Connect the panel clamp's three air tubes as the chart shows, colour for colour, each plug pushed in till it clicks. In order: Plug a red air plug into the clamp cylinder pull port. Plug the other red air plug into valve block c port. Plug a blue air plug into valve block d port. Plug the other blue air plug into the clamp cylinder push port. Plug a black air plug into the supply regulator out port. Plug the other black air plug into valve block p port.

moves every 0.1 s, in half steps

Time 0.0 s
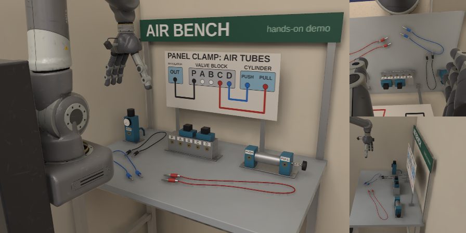C516 R456550541500600500422500562152t500408676i530590678m500590678r470590678e425457450

hold
R500496500
R500486500e500486500
R500472500e500470500
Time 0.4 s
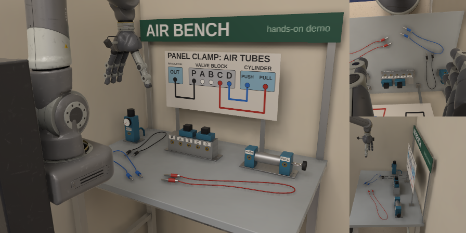C516 R456548541500600500422500562152t500408676i530590678m500590678r470590678e425455450

R500462500e500460500
R500452500e498458499
R500448500e499458497
R500452500e501460498
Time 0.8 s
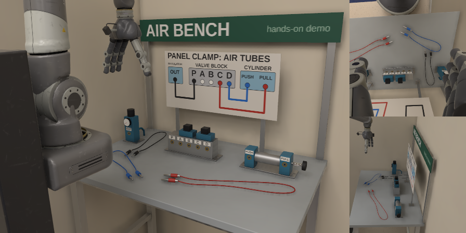C516 R456537541500600500422500562152t500408676i530590678m500590678r470590678e425446450

R500462500e500460500
R501464498e499460502
R501462498e500460500
R500460500e500460500
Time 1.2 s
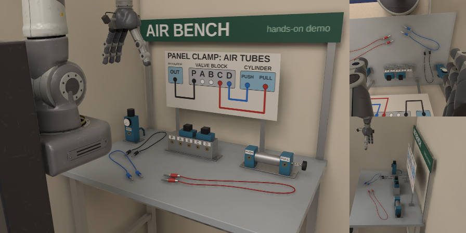C516 R456528541500600500422500562152t500408676i530590678m500590678r470590678e425437450

R500458500e500460500
R500460500e500460500
R500462500e502460501
R500460500e502460501
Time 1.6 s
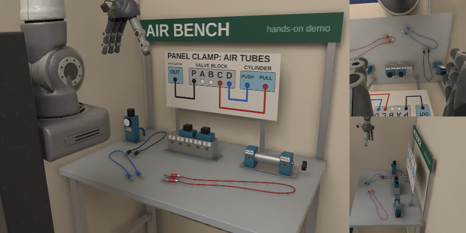C516 R456519541500600500422500562152t500408676i530590678m500590678r470590678e425429450

R500464500e500460500
R501474498e501460503
R500488500e501476503
hold
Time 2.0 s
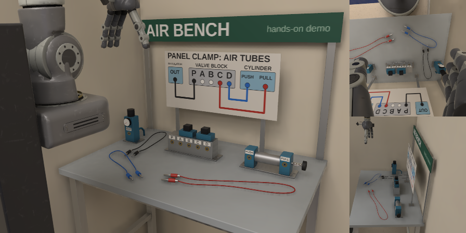C516 R456515541500600500422500562152t500408676i530590678m500590678r470590678e425421450

R500498500
hold
hold
hold
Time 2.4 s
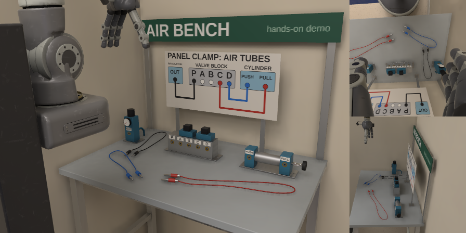C516 R456515541500600500422500562152t500408676i530590678m500590678r470590678e425421450

B502500495
B506500484
B511500470
B516499458
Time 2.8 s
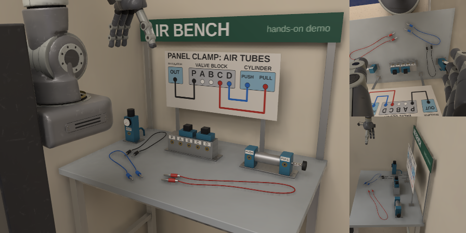C516 R465514541500600500426500567152t500408676i530590678m500590678r470590678e427421452

R506502501 B520499446
R504500500 B523499438
B525498432
B527498428
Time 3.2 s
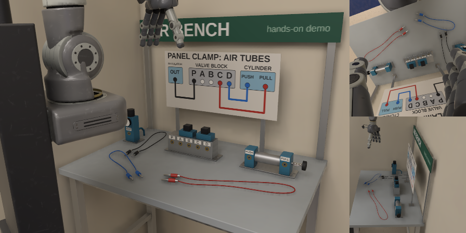C516 R493515536500600500441500581152t500408676i530590678m500590678r470590678e438421456

R503500499 B527498430
B526498433
B523498438
B520499446
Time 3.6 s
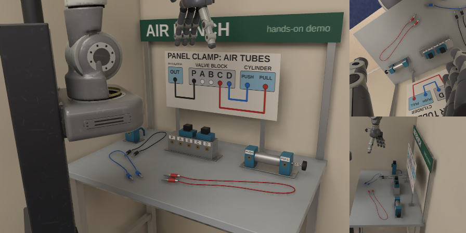C516 R520515526500600500458500591152t500408676i530590678m500590678r470590678e450421459

B517499456
B512499467
R497500501 B507500481
hold
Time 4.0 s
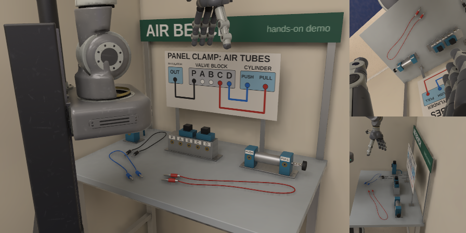C516 R531515521500600500466500594152t500408676i530590678m500590678r470590678e456421460

R495498502
hold
hold
hold
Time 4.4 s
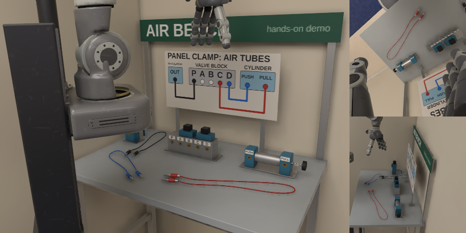C516 R530515521500600500466500594152t500408676i530590678m500590678r470590678e456421460

hold
hold
Ri500501499r500501499
Ri500509496r500509496
Ri500517491r500517491
